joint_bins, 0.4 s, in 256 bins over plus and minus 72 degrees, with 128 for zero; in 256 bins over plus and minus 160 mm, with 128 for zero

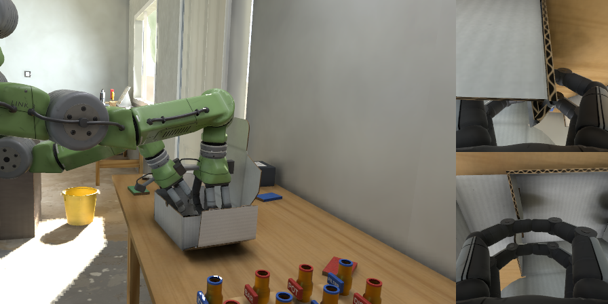R joints -16 1 66 33 143 120 62, 542 -46 65, 2 8 -100, -6 100 8, 0, tips 19 -5 127, 18 5 128, -18 6 128, -18 -5 128. L joints -10 -7 16 100 144 96 74, 545 141 29, 51 3 -86, -6 100 0, 15, tips 18 14 127, 18 -16 128, -18 -14 128, -18 13 127. Torso joints 755. Base. Camera 214 -852 372, 41 90 -17, 91 -40 6

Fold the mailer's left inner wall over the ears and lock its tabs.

128 128 128 128 128 128 128 0 128 128 128 128 128 128 128 128 128 128 128 128 127 125 126 131 130 117 135 0 128 127 127 128 129 128 128 130 126 128 126 126 128 128 128 128
